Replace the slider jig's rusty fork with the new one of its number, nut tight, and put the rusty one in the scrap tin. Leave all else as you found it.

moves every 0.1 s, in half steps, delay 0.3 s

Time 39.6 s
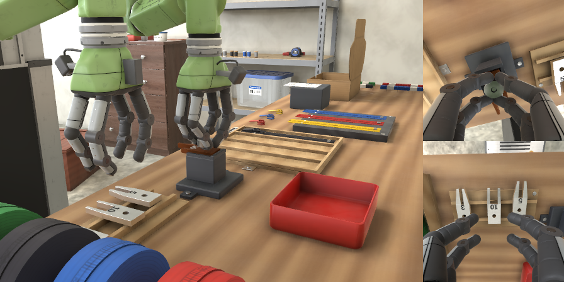C515 R465544385500600500547500588041t518471646i518529647m482529647r482471647e395495416 L496550426500600500432500426000t519508645i518493644m482493645r482507645e450492488

L500498502500384500500i500509496m500510496
L500498502500384500500
L500498502500384500500i500508497m500509496
L500498502500384500500
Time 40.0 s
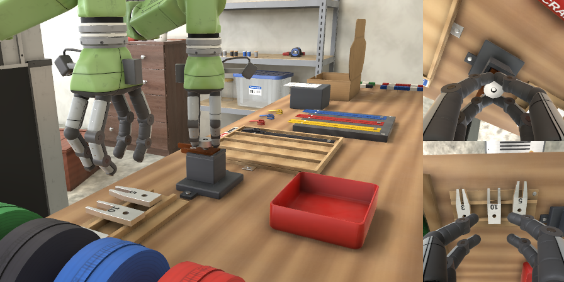C515 R465544385500600500547500588041t518471646i518529647m482529647r482471647e395495416 L496550426500600500509500400000t519507645i518494644m482494645r482505645e450495488

L500496502500384498500t499496498i500507497m500507497r500493497
L500498502500382498500t499497499i500506498m500506498r500494498
L500498502500382500500i500504498m500504498r500496498
L500498502500384500500t499498500i500503499m500504499r500497499
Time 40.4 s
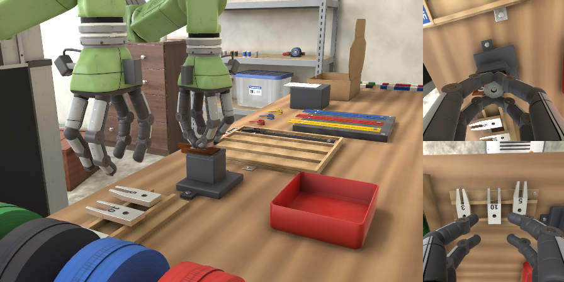C515 R465544385500600500547500588041t518471646i518529647m482529647r482471647e395495416 L496550426500600500586500448000t519506645i518494645m482495645r482505645e450498487

L500498502500384500500t499499500i500502499m500502499r500498499
L500498502500384500500i500502500m500502500r500499500
L498498502500384500500t499500500i500501500m500501500r500501500
L498498502500384500500
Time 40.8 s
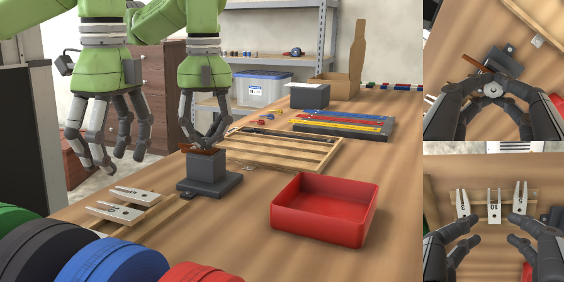C515 R465544385500600500547500588041t518471646i518529647m482529647r482471647e395495416 L496550426500600500598500519000t519507646i518493645m482494645r482505645e450500487

L498500502500384500500t500501500i500501500m500500499r500501500
L500500502500384500500
L498498502500384500500m500499500
L498498504500382500500i500499500
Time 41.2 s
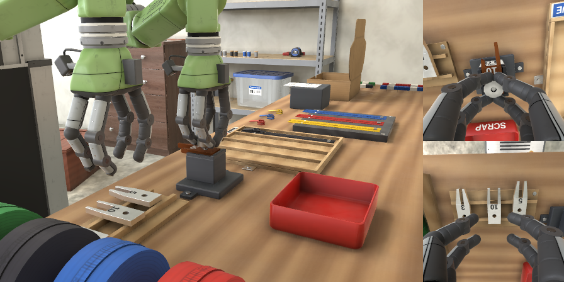C515 R465544385500600500547500588041t518471646i518529647m482529647r482471647e395495416 L496550426500600500543500590000t519508646i518493646m482493646r482506645e451502487

L498498502498384500500
L498498502498382500500r500501500
L498498502500384500500
L500498502500384500500t499502501i500498501m500498501r500503501
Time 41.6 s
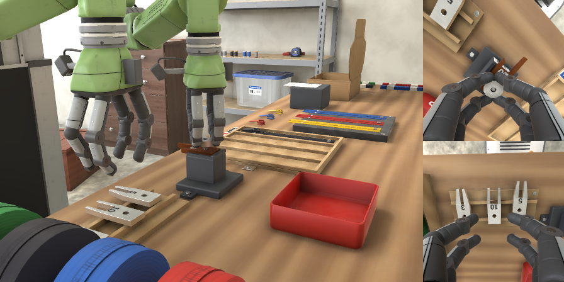C515 R465544385500600500547500588041t518471646i518529647m482529647r482471647e395495416 L496550426500600500472500596000t519508646i518492646m482492646r482507645e451503486

L500500502500390500500t499507501i500493501m500493501r500507501
L500500502500428500500t499509501i500491501m500491501r500510501
L498500502500472500500t500508500i500491500m500491500r500510501
Li500493500r500508501
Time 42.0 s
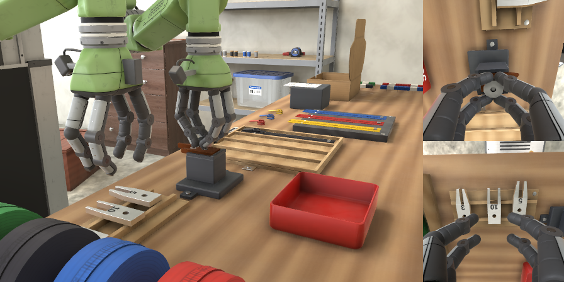C515 R465544385500600500547500588041t518471646i518529647m482529647r482471647e395495416 L496550426500600500407500536004t519510647i518491646m482490646r482509646e451505486

Li500497500r500503500
Lm500499500
Lr500499500
L498498500
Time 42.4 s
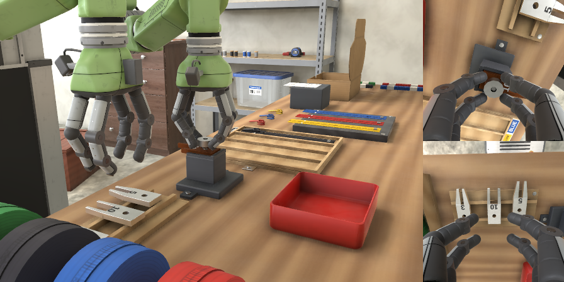C515 R465544385500600500547500588041t518471646i518529647m482529647r482471647e395495416 L496550426500600500403500524020t519518647i518482646m482482646r482519647e451505486

hold
L498498500
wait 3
L498498502500550500500
L498498502500600500500
L498500502500622500500
L500500502500624500500
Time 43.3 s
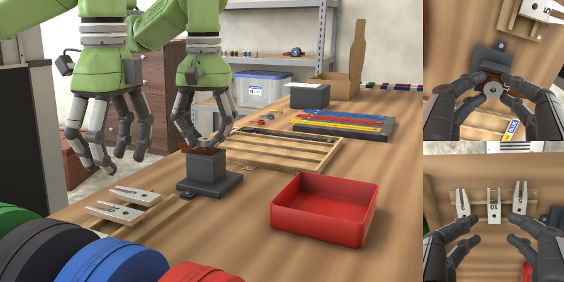C515 R465544385500600500547500588041t518471646i518529647m482529647r482471647e395495416 L496550426500600500403500524021t519518647i518481647m482482646r482518647e451505486

Re502502500 L500498500500626500500e500486502
L498500502500626500500
L498500500500626500500
L498500502500626500500
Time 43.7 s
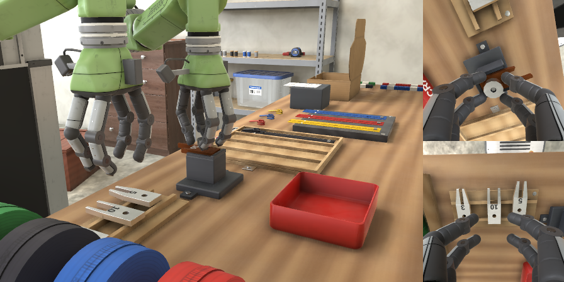C515 R465544385500600500547500588041t518471646i518529647m482529647r482471647e395495416 L496549426500600500448500586021t519518647i518481647m482482646r482518647e451504486

L500498502500626500500
L500498502500626500500
L498498500500624500500
L498498500500624500500
